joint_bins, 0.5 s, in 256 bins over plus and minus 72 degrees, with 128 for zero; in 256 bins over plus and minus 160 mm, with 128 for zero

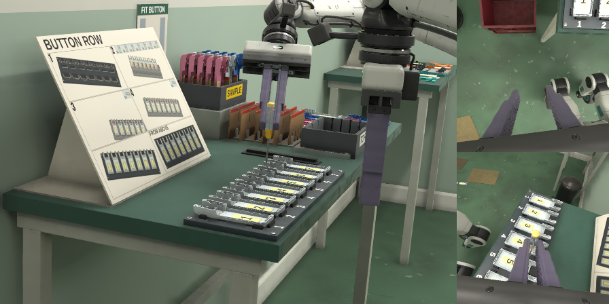R joints 109 43 -105 84 -39 66 116, 512 -85 128, -5 68 -73, 100 8 0, 12. L joints 140 70 -117 126 -65 97 -126, 327 297 122, 0 0 -100, 0 -100 0, 51. Torso joints 220. Base. Camera 346 1271 379, 17 -96 -22, -98 -19 6

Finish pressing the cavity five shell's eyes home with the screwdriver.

125 137 127 131 126 130 122 0 128 128 128 128 128 128 128 103 128 128 128 128
